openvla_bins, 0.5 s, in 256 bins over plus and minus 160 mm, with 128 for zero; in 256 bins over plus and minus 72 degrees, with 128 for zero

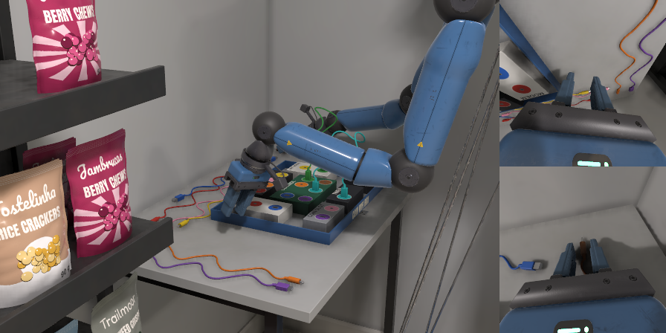R 116 -67 2190, -76 35 55, 48 -29 83, 30. L -38 101 1515, -36 83 41, -75 0 -66, 33. Base. Camera 1468, -1 -95 -33

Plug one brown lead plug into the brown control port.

128 128 128 128 128 128 0 128 128 128 128 128 128 89 128 128 128
